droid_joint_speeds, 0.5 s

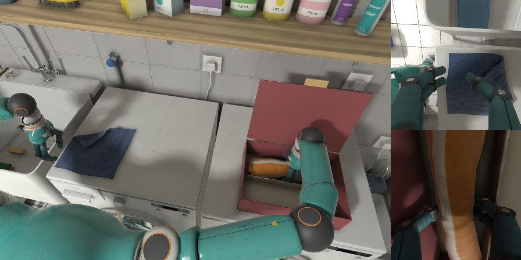R joints 121 103 -105 78 -72 72 -3, 513 -576 29, 14 -1 -99, -99 -1 -14, 49, tips 0 -33 145, 12 33 146, -12 33 147. L joints 129 102 -86 133 -69 89 58, 368 289 90, -2 0 -100, 100 1 -2, 36, tips 0 27 146, 12 -26 147, -12 -26 147. Torso joints 372. Base. Camera -37 -333 835, 63 14 -76, 21 -98 0

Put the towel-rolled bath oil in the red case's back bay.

[0.01, 0.01, 0.01, 0.01, -0.01, 0.02, 0.01, 0.54, 0.000, -0.002, 0.000, 0.000, 0.006, 0.001, 0.000, 0.003, 0.001, 0.00, 0.00, 0.00, 0.00, 0.00, 0.00, 0.00, 0.71, 0.000, 0.000, 0.000, 0.000, 0.000, 0.000, 0.000, 0.000, 0.000, 0.000, 0.000, 0.000, 0.000]
